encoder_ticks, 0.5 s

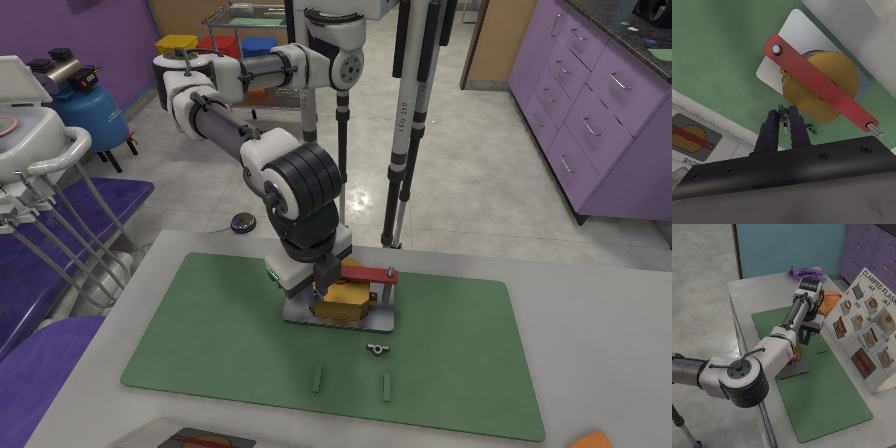R joints 26 100 -86 93 100 -93 1, 742 192 120, 0 0 -100, -92 39 0, 16. Torso joints 633. Base. Camera 965 336 565, -61 -29 -74, -41 91 -1
2347,3185,1067,3108,3189,986,2056,16,633,0,0,2048

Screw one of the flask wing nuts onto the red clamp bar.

2447,3177,1151,3202,3203,918,1463,8,633,0,0,2048
